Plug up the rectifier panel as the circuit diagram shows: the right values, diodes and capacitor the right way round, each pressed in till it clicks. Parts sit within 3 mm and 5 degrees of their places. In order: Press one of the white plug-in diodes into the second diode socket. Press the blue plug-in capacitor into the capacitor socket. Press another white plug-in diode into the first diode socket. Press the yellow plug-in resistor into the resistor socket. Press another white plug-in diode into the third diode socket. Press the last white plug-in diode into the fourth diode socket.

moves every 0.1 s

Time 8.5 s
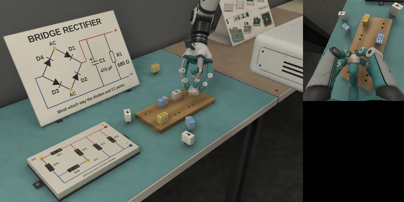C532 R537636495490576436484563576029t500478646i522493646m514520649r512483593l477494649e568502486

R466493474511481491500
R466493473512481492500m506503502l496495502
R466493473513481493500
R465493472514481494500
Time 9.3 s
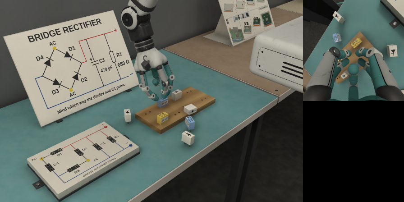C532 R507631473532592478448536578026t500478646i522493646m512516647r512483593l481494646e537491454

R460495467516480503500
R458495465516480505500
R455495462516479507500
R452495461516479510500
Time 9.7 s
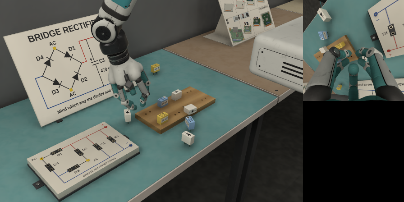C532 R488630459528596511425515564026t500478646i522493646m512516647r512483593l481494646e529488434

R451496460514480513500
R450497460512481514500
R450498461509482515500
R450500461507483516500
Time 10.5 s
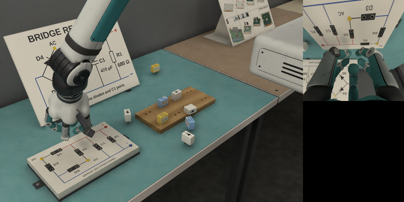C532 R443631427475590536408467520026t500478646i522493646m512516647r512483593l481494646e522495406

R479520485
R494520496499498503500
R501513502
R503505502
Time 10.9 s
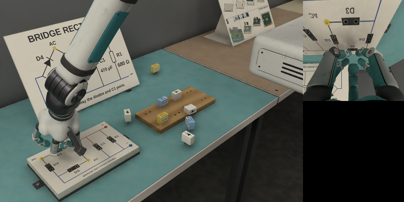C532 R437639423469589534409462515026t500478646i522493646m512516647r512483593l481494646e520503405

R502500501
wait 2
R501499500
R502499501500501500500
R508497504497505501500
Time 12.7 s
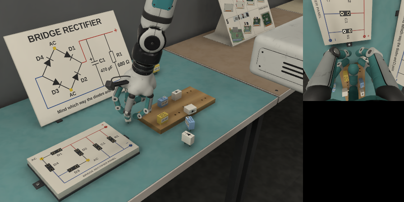C532 R489633453475596509534500594026t500478646i522493646m512516647r512483593l481494646e536476435

R547495529490545505500
R547495529492545506500
R548496529493545506500
R549497529495546506500
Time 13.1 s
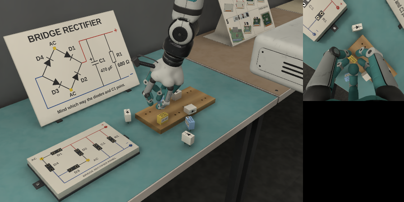C532 R509631465474596513584516551026t500478646i522493646m512516647r512483593l481494646e545472446

R550499528496546506500
R549501527497544506500
R545503525498540506500
R534506518500530504500
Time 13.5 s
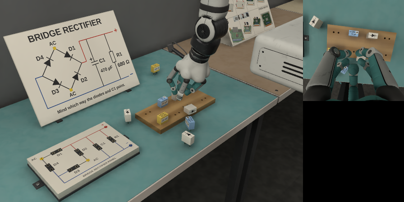C532 R529632477477594524596527488026t500478646i522493646m512516647r512483593l481494646e552471455

R521508511500519501500
R510506504
R503501501501502500500
R501499500501500500500
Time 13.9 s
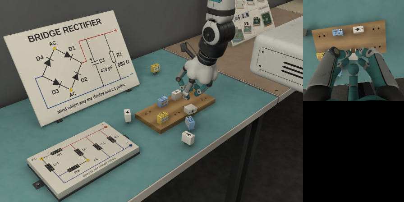C532 R535634480480594528592528472026t500478646i522493646m512516647r512483593l481494646e553473458

hold
Rt500489500i506498499m504505499l494498499
Rt500488500
Rt500487500i506498499
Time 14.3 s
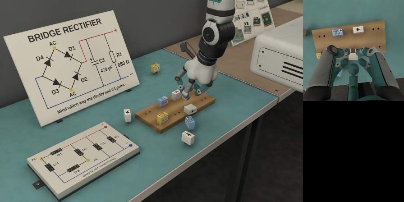C532 R535634480480594528592528472034t500470646i525492646m514519646r512483593l478493646e552473458

Ri508498501m505507501l492497501
Rt500497500i508498501m505507501l491497501
Ri507498501m504506501
hold
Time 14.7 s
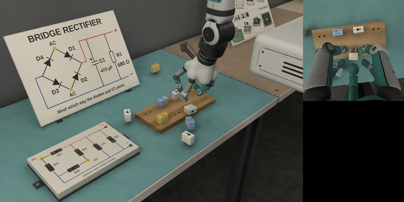C532 R535634480480594528592528472044t500463646i533489646m519526646r512483593l469490646e552473458

Rm501502500
hold
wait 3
R502499501
hold
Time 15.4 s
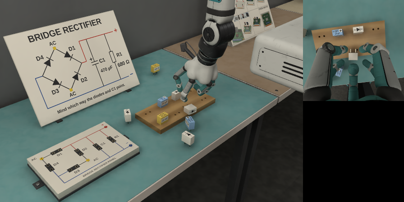C532 R535634480480594528592528472045t500463646i535489647m520528647r512483593l467489647e553473458

hold
hold
R501510498
R501521497500501500500
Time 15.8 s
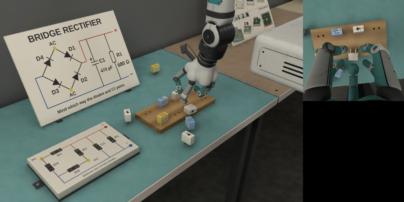C532 R535637480480594528592528472045t500463646i535489647m520528647r512483593l467489647e552475459

R501526498
R501524499
R502518500
R502512500
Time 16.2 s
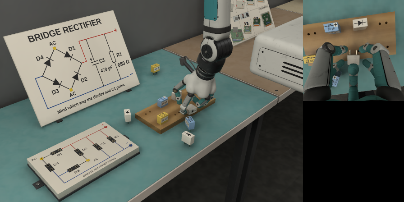C532 R535646480481594528592527471045t500463646i535489647m520528647r512483593l467489647e547485462

hold
R501501499
hold
hold
Rm496495501l506502501
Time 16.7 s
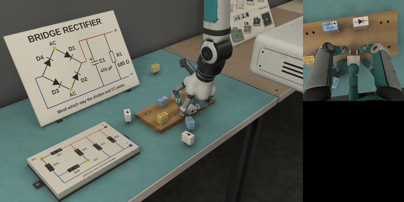C532 R535647480481594528592528472045t500463646i535489647m520528647r512483593l467489647e546487463

hold
hold
Rm496494500l506502501
Rm496494499l506502500
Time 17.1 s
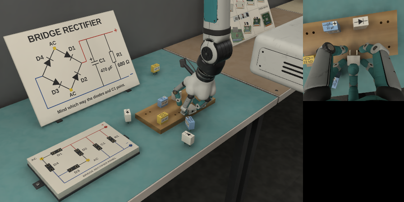C532 R535647480481594528592528472041t500463646i535489647m516523648r512483593l473491648e547487463

Rm496494499l507502499
Rl508503498
Rm495494498l509504498
Rm494493498l509504497
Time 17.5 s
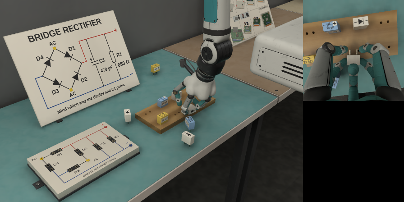C532 R535647480481594528592528472039t500463646i535489647m515519648r512483593l478492648e547487463

Rm493494497l510505496
Rm491493496l512507494
Rm489492494l511508494
R501498500m488492494l511509494
R501490500
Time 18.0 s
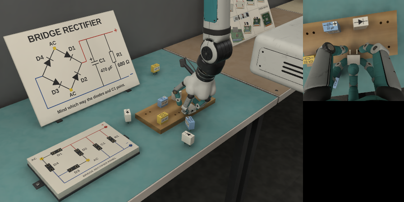C532 R535647480481594528592528472038t500463646i535489647m514519648r512483593l478493648e547486463

R501481500
R499474498501497501500
R495472493503493500500
R482474482504481495500
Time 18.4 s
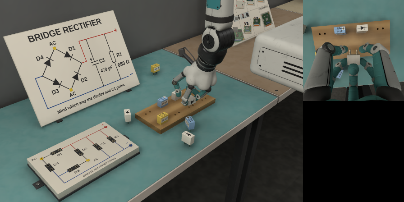C532 R533636477479593529594528480038t500463646i535489647m514519648r512483593l478493648e549477458

R470477471504469489500
R465483467503465487500
R465489467501467489500
R468493470499470491500
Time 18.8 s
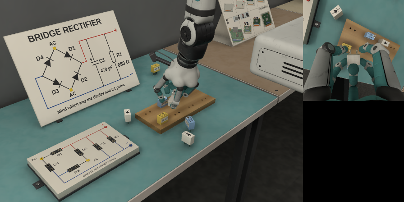C532 R518630463482596523595511528038t500463646i535489647m514519648r512483593l478493648e545470443

R472495473498473494500
R474497475497475495500
R480498481498481497500
R488499487498488499500
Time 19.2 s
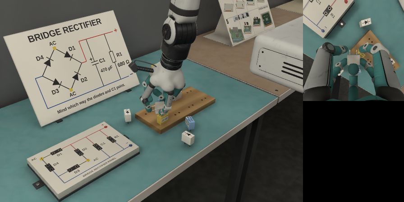C532 R508629454483597515582506557038t500463646i535489647m514519648r512483593l478493648e541469436

R493499492498492499500
R493499493498493500500
R492499493498493500500
R493499492498493500500
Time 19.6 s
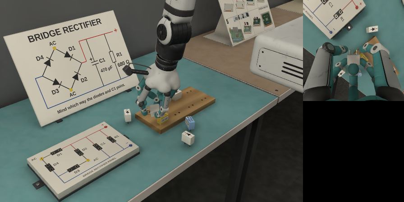C532 R504629450482598510576507565038t500463646i535489647m514519648r512483593l478493648e541470434

R493499493498493500500
R494499493499493500500
R493499493499493500500
R493499492498493500500
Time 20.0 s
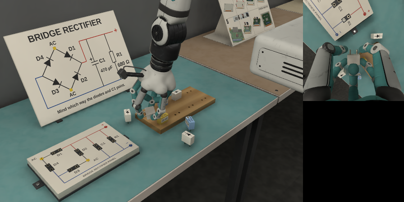C532 R501629447482598507569507572038t500463646i535489647m514519648r512483593l478493648e540470433

R492500491497492501500
R492500491497491502500
R491500491497491503500e498503499
R492501491497492503500
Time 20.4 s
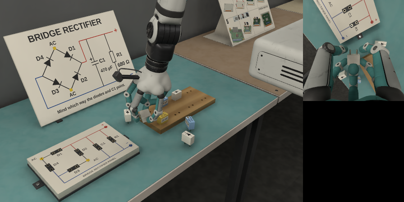C532 R497628444481598501560511579038t500463646i535489647m514519648r512483593l478493648e540471432

R490503490497491502500
R490506489497490501500
R490501490498490502500
R486504485497486504500
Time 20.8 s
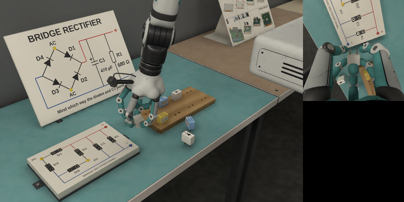C532 R492631439479598495547515587038t500463646i535489647m514519648r512483593l478493648e537473432

R479507478494481506500
R476511476494479506500
R478517479494482506500
R484523484495486505500
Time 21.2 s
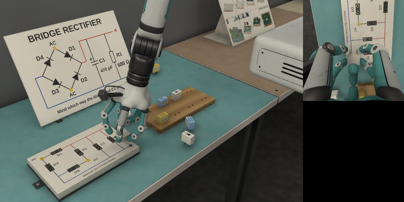C532 R482638429474595480520525595038t500463646i535489647m514519648r512483593l478493648e532481431

R492524491497492503500
R499520497
R501512500
R501505501
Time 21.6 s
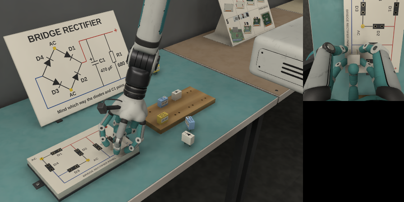C532 R480645427474594477515527595038t500463646i535489647m514519648r512483593l478493648e528489432

hold
Rm497496498l504501498
Rm495494496l505501497
Rm494493495
Rm503505499l494499499
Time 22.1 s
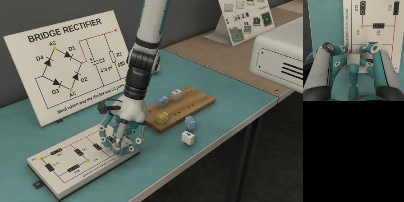C532 R480645428474594477516527595038t500463646i535489647m515518647r512483593l478491648e528490433

Rm502506499
Rl493502499
Rm505508501l490501501
Rm504504502l488499502
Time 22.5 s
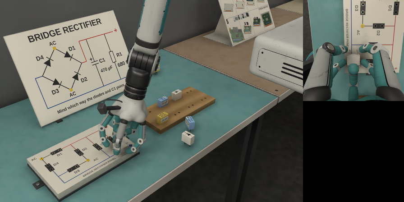C532 R480645427474594477516527595043t500463646i535489647m518525647r512483593l471492647e528490432

Rm503502502l488498503
Rl492497503
Rm500499502l501498502
Rm500499502l506499500
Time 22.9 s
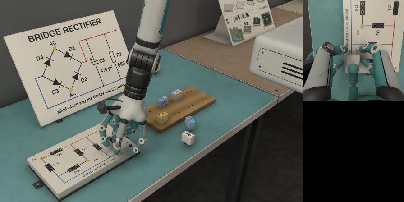C532 R480645428474594478516527595043t500463646i535489647m519525649r512483593l463489650e528489433

Rm500499502l507501499
Rm501500501
Rm501502500l503501499
Rm502504500
R502500499498500501500m502505499
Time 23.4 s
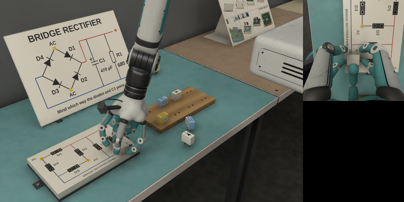C532 R480645428474594478516527595043t500463646i535489647m519524649r512483593l469490649e528489432

R504499500493500506500m502506499
R505499501488500512500m502506500
R504498503483500517500
R504498504480500521500m499501502
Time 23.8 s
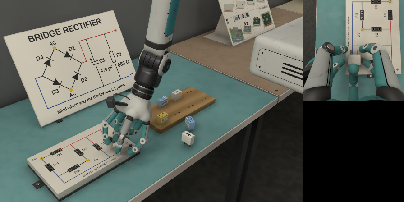C532 R481645427460584464510543589046t500463646i535489647m521529648r512483593l469490649e529493441

R505499505479500523500m497496501
R505501504479500523500m497495501
R504503503478500523500m498494500
R504504502479500521500m500499498l499500499
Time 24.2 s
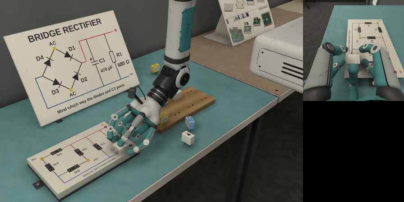C532 R482644428437553442491569572044t500463646i535489647m519526649r512483593l469490649e533510457

R504504502483500517500m502502498
R504503501489500512500m502504499l498499499
R503501500494500507500m501503499l498499499
hold
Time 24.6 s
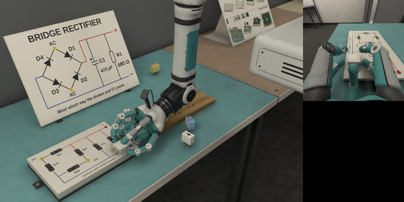C532 R482645429430530435478577559045t500463646i535489647m521527647r512483593l468489647e535525463

R501499500m500503498
Rm500504498
hold
R500498501500501500500m500505500
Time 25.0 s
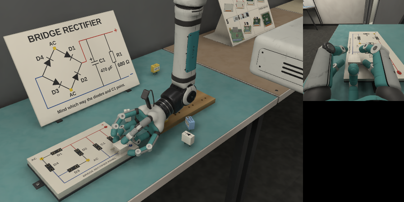C532 R482645429430529435477578559045t500463646i535489647m521528645r512483593l467489647e536526463

Rm499505502
R501499501m497502502
Rm495498501
Rm495496501
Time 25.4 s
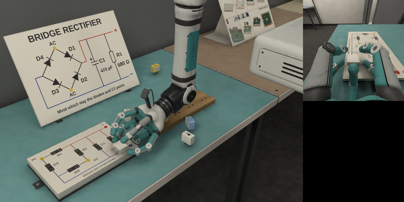C532 R482645429429529436478577559045t500463646i535489647m519528647r512483593l467489647e536525463

Rm496495501
Rm499497500l506502501
Rm498494501
Rm498494501
